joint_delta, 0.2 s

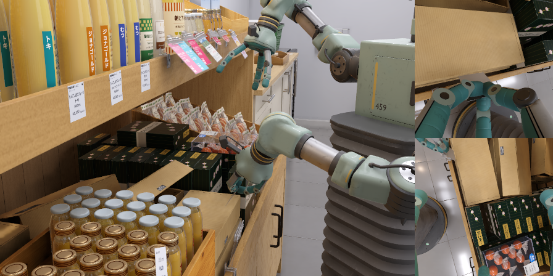R joints 4 121 23 139 -92 78 -59, 349 -314 493, 43 4 -90, 7 -100 -1, 142, tips 0 -82 147, 71 41 147, -71 41 147. L joints 64 13 -66 91 -124 80 -67, 493 -130 259, -1 -66 -75, -37 -70 62, 0, tips 0 5 145, 5 -4 146, -7 -5 146. Torso joints 312. Camera 1102 805 704, -47 -84 -28, -87 49 0

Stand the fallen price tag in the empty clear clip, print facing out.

L580469462364581616426542t500472478i467519466m534521466
